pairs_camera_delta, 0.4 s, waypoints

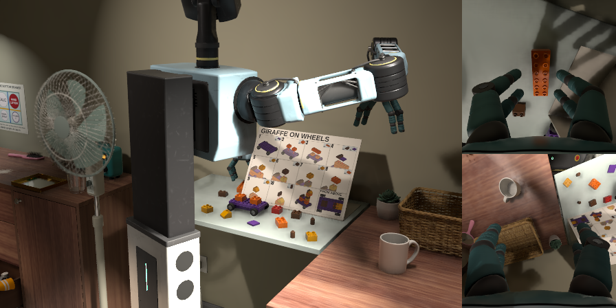R 436 -86 1600, 0 97 26, -64 -20 75, 112, tips 19 -66 131, 19 66 131, -19 66 131, -19 -66 131. L 48 96 2222, 0 97 26, 95 8 -29, 52, tips 18 34 131, 19 -34 131, -19 -34 131, -19 34 131. Base. Camera 721, 0 -97 -26

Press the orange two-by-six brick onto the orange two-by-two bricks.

R: position x=+0 y=+0 z=+0 rotation rx=+0.0 ry=+0.0 rz=+0.0 | L: position x=+5 y=+29 z=+8 rotation rx=+0.4 ry=-0.5 rz=-0.2 grip=-1 thumb thumb_x=+0 thumb_y=+0 thumb_z=+0 index index_x=+0 index_y=+0 index_z=+0 middle middle_x=+0 middle_y=+0 middle_z=+0 ring ring_x=+0 ring_y=+0 ring_z=+0 | base forward=+0 left=+0 turn_left=+0.0
